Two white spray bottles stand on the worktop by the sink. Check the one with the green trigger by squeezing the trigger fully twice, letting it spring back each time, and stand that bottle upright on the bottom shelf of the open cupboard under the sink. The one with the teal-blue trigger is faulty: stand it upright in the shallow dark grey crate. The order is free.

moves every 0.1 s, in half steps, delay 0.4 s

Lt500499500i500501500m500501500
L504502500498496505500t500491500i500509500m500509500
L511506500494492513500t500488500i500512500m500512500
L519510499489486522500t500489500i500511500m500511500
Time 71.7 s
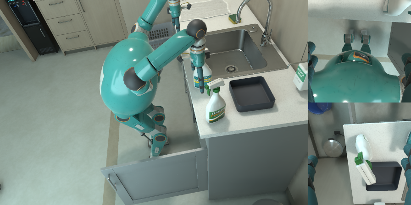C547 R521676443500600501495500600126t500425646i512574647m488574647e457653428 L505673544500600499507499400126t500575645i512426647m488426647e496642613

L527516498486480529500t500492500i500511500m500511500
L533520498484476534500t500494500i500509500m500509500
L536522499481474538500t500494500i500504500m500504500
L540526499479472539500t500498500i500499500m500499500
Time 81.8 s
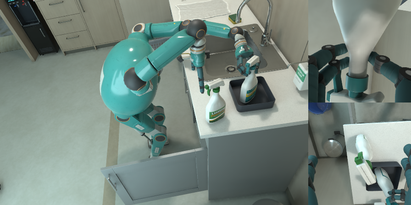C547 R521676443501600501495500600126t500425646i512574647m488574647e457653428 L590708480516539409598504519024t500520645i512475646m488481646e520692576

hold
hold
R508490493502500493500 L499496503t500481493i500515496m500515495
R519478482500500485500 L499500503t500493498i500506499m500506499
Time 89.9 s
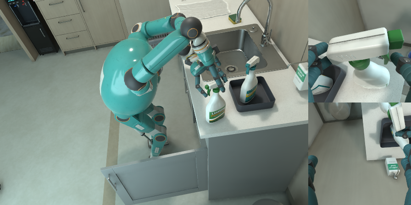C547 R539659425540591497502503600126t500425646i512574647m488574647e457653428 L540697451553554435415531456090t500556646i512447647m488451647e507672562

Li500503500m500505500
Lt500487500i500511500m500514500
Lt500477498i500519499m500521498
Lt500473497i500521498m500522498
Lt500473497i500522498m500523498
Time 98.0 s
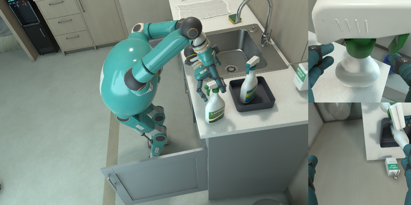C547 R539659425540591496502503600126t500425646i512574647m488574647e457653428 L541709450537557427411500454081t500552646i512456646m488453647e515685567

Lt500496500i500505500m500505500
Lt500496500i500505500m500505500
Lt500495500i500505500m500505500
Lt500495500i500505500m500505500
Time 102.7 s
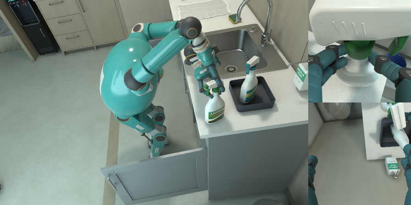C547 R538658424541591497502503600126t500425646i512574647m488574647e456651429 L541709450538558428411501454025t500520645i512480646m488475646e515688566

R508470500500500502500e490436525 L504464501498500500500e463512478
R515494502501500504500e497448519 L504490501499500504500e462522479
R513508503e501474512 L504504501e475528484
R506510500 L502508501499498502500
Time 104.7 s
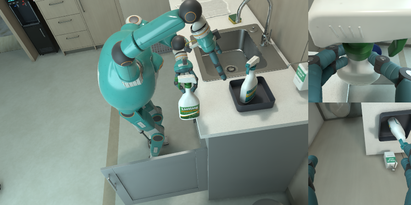C547 R539644424541591497503503600126t500425646i512574647m488574647e451628438 L504703454503557418400500496025t500519645i512480646m488475646e505710564

L454592491500510500500e477556508
L459592484500506500500e472552505
L462594481e469548502
L468594479e469546500
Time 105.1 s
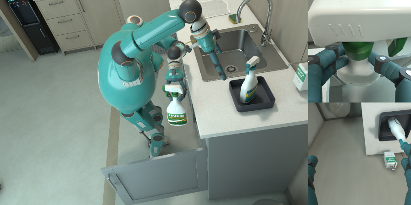C547 R539645425541591497503503600126t500425646i512574647m488574647e451627438 L489724455489558419401501513025t500519645i512480646m488475646e501724567

L474596478e467544498
L478596479498498500500e465542499
L483598482498496500500e465540501
L488600487500494500500e465540501
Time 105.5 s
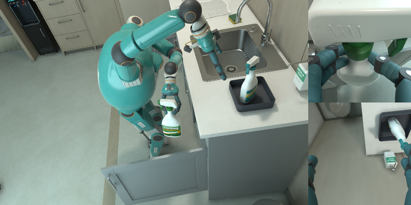C547 R539645425541591497503503600126t500425646i512574647m488574647e451627438 L482743451488558419401500515025t500519645i512480646m488475646e495735568

L494600491500492500500e464538503
L504600499500490500500e465536509
L512600507500488500500e468534512
L520600515500488500500
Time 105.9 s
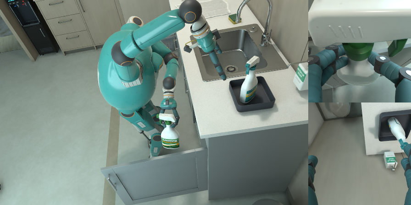C547 R539645425541591497503503600126t500425646i512574647m488574647e451628438 L478765447490557419401500512025t500519645i512480646m488475646e487744567

L529596524500488500500
L537590530500486500500
L542586537498486500500
L548580543498486500500
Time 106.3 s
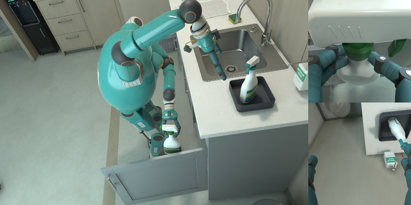C547 R539645425541591497503503600126t500425646i512574647m488574647e451627438 L481788448497558418400500504025t500519645i512480646m488475646e479751570

L552574551500484500500e494516526
L552564551500484500500e498512525
L550556549500486500500e502508522
L542544541500490500500e503506518
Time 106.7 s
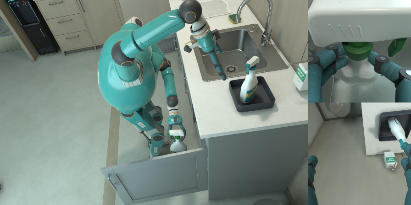C547 R539645424541591497503503600126t500425646i512574647m488574647e451627438 L490808456505557418400500494025t500519645i512480646m488475646e475757575

L531528531500494500500t500478491i500520492e503504514
L519514518500496500500e504502507
L508504508e503502503
Le500502502
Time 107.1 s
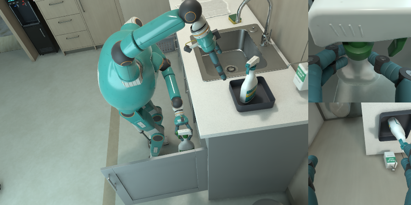C547 R539645425541591497503503600126t500425646i512574647m488574647e451627438 L501821466513558419401500484025t500519645i512480646m488475646e475759579

hold
hold
R500506502500500502500 L498500500
R506518500e509512502 L494512500499500502500e487528505
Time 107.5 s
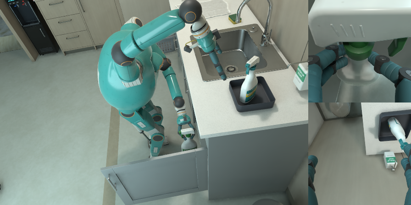C547 R539645425541591497503503600126t500425646i512574647m488574647e451627438 L503823468515558420402500482025t500520645i512480646m488475646e476759580

R508532500499500502500e513526501 L492526500e477554508
R506544500499500502500e514544498 L492540502e476574510
R500542500500500500500e505550497 L502538500500498500500e479574507
R498550500e500554494 L502548501e478572502
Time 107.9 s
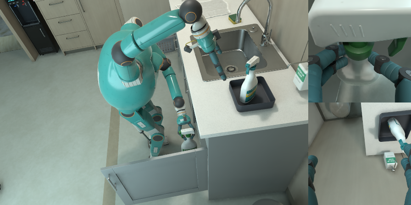C547 R540646425540591497503502600126t500425646i512574647m488574647e451628438 L503824468514557419402499482025t500520645i512480646m488475646e475760580

R496546501e499552494 L502544500e479566499
R496542501e499550496 L502540501498500499500e482562501
R496536501e503548497 L502532501e482558503
R496534501e503548497 L502532501e484554502
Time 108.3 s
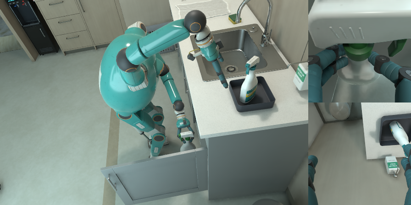C547 R541658425539592496502503600126t500425646i512574647m488574647e453639437 L501835468514558420402498481025t500520645i512480646m488476646e470776581

R496534499e503546497 L502532501e487552499
R496536499e501546498 L502534501500500498500e487550499
R496534501e503546497 L502532500e487548499
R498534500e501546498 L502532500e487548497
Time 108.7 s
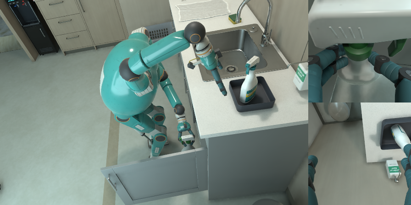C547 R540666425539592497502503600126t500425646i512574647m488574647e453649436 L501844468514557419402498482025t500520645i512480646m488476646e466788581

R498536500500500498500e501544496 L502532501e487546497
R498538500e497544495 L502536501e486544495
R498536500e499544496 L502534500e488542495
R498536500e501542498 L502534500e488542495
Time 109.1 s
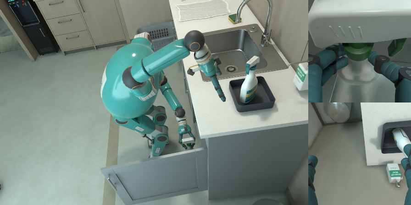C547 R540674425539592497502503600126t500425646i512574647m488574647e454659435 L502852468514557419402499482025t500520645i512480646m488476646e464799581

R496538501e499544496 L502536501500500498500e486542495
R496538501500500500500e499544496 L502536501e484542494
R496532501e501542498 L502530501e482542492
R498522500e503534503 L502518501e480536493
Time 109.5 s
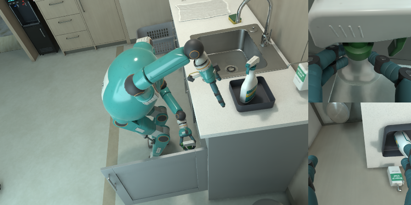C547 R540682425540592496502503600126t500425646i512574647m488574647e453669434 L502861468514557419402499482025t500520645i512480646m488476646e461808579

R498508500e500518502 L502506501e483520492
R498500500500500498500e498506500 L502498501500498498500e490504494
R498500500 Le495500497
L498500500500500500500
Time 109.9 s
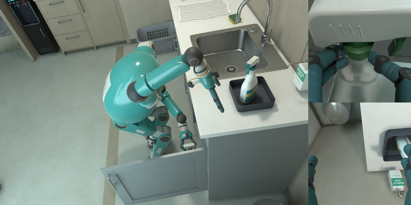C547 R539689425540592496502503600126t500425646i512574647m488574647e454677434 L503868468514557419402499482025t500520645i512480646m488476646e458817578

hold
hold
L510500508500496500500
L526504520500488500500
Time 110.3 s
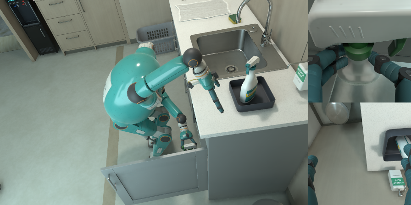C547 R539689425541591496502503600126t500425646i512574647m488574647e453678434 L503868468515557419402500482025t500520645i512480646m488476646e456817577

L546508534500478500500
L559512543500472500500
L569516550500468500500e496504507
L574516553502466500500e502502508
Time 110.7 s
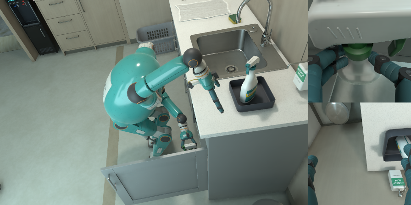C547 R539689425541591496502503600126t500425646i512574647m488574647e453678434 L506869470518557420403500478025t500520645i512480646m488476646e456817577

L577518557502466500500e498500499
L575518559500466500500e499500496
L571518560500468500500e503500495
L572516562502468500500e510498498
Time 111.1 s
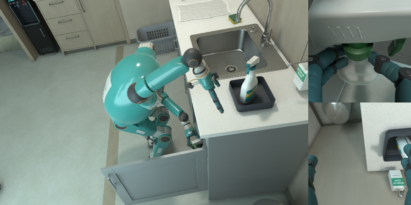C547 R539689425541591496502503600126t500425646i512574647m488574647e453678434 L521872480536558427410500456025t500520645i512480646m488476646e455818579

L568516565502470500500e510498498
L565516568501472498500t500478490m500516496e508500498
L554518575502480500500e510504514
L542518584502488500500e511512536
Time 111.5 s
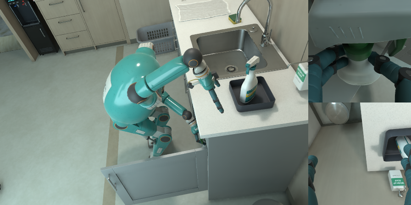C547 R539689425541591496502503600126t500425646i512574647m488574647e453678434 L537877494552559438423501436025t500520645i512480646m488476646e456818578

L532524583504494499500e514512548
L520534571504496499500e520510546
L512536546504498499500e523504531
L502536524502500501500e519500511
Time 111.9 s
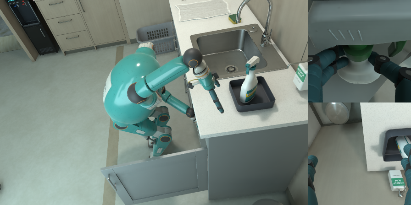C547 R539690425541591496502503600126t500425646i512574647m488574647e453678434 L550881510561559447434502425025t500520645i512480646m488476647e458818582

L500520506e511500501
L499506502
hold
hold
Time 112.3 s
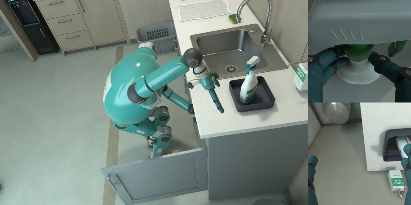C547 R539690425541591496502503600126t500425646i512574647m488574647e453678434 L553889521562560450435504424025t500520645i512480646m488476647e463819589

hold
L500500500
L500506500
L500508500
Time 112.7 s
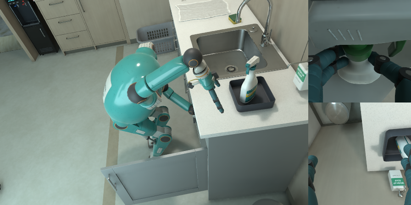C547 R539689425541591496502503600126t500425646i512574647m488574647e453678434 L553890521562561450435504424025t500520645i512480646m488476647e464819589

L498508500
L498506499
L500508498
L500508500
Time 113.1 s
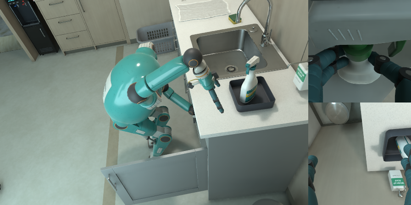C547 R539690425541591496502503600126t500425646i512574647m488574647e453678434 L553892521562561450435504424025t500520645i512480646m488476647e465819588

L499508502
L498508500
L500508500
L498510500
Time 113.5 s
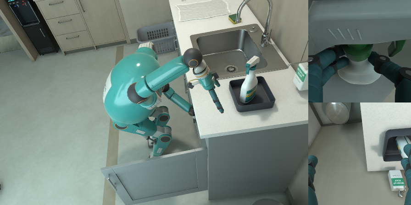C547 R539690425541591496502503600126t500425646i512574647m488574647e453678434 L553894521562561450435504424025t500520645i512480646m488476647e466818588

L497514503
L497496503
hold
L500498502500500500500
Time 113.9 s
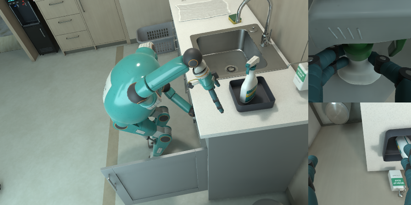C547 R539689425541591496502503600126t500425646i512574647m488574647e453678434 L554896521562560450435504424025t500520645i512480646m488476647e468818587

L502498500
hold
hold
L499500502t500487495i500512496m500509497
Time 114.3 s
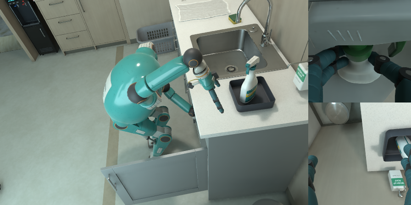C547 R539690425541591496502503600126t500425646i512574647m488574647e453678434 L553895521562561450435504424025t500520645i512480646m488476647e467818587

L497500503t500499500i500501500m500501500
L497498503t500501500i500499500m500499500
Lt500502500i500497500m500497500
L499498502t500503500i500496500m500496500
L497498503t500507500i500492500m500493500
L489494505503502505500t500517499i500485500m500486500
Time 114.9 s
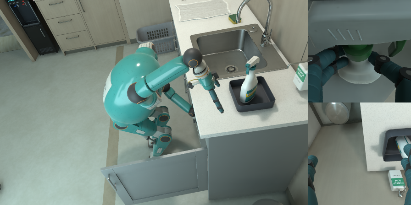C547 R539689425541591496502503600126t500425646i512574647m488574647e453678434 L553895521562560450435504424027t500522646i512480647m488475647e467818587

L479490505504504509500t500520499i500482500m500484500
L464490505504508515500t500514500m500490500
L450490505505510521500t500506500
L437492504506514525500
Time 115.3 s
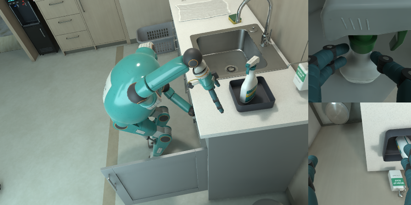C547 R539689425541591496502503600126t500425646i512574647m488574647e453678434 L553895522562561450435504424040t500528646i512473647m488470647e465819588

L428494502507516527500
L428498502509514529500e487504528
L432500501509514529500e493502520
L440500501506514525500
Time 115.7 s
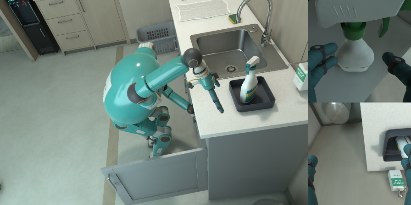C547 R539689425541591496502503600126t500425646i512574647m488574647e453678434 L541892523548572449429497429070t500544645i512458647m488458647e459821595

L448500499505512521500
L461502500504508517500
L473502501503506512500
L488500501
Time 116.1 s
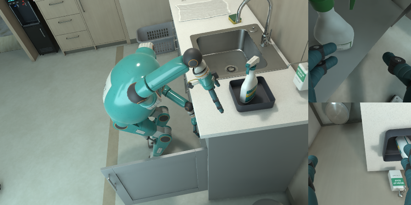C547 R539689425541591496502503600126t500425646i512574647m488574647e453678434 L527892523529581450424487436070t500544645i512457647m488458647e457822599

hold
L500500500
hold
hold
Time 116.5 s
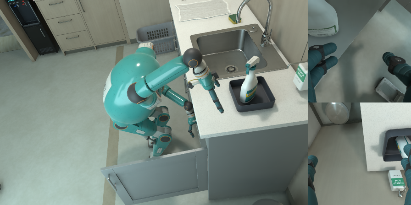C547 R539690425541591496502503600126t500425646i512574647m488574647e453678434 L519893523517585451423481440070t500544645i512457647m488458647e456822600

hold
hold
hold
hold
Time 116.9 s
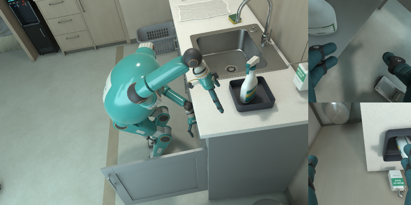C547 R539689425541591496502503600126t500425646i512574647m488574647e453678434 L519892523517585451423481440070t500544645i512457647m488458647e456822600

hold
hold
hold
hold
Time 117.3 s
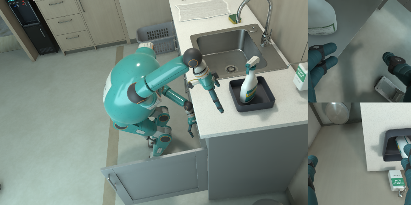C547 R539689425541591496502503600126t500425646i512574647m488574647e453678434 L519893523517585451423481440070t500544645i512457647m488458647e456822600

hold
hold
hold
hold
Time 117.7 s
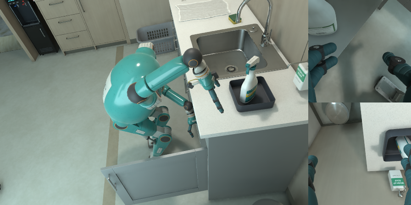C547 R539689425541591496502503600126t500425646i512574647m488574647e453678434 L519893523517585451423481440070t500544645i512457647m488458647e456822600

done
